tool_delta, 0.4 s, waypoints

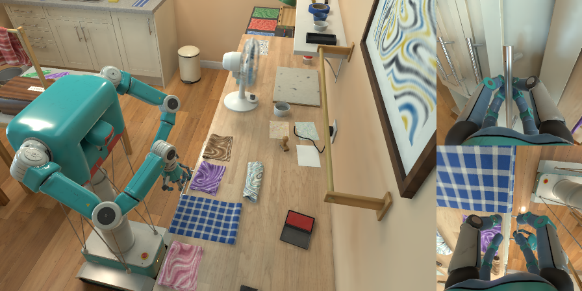R -177 1004 824, 11 99 8, -59 0 81, 36, tips 0 -25 123, 25 0 123, 0 24 123, -25 0 123. L -152 1220 1051, 86 48 -17, 47 -63 62, 0, tips 0 6 121, 5 0 121, 0 -6 121, -4 0 121. Base. Camera 2011, 0 69 73, 100 1 0

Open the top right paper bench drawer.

R500501499500500500500t500501500i500500500m500499500r500500500 L553447372530529500500t500479484i471500473m500530473r529500474 B500500500
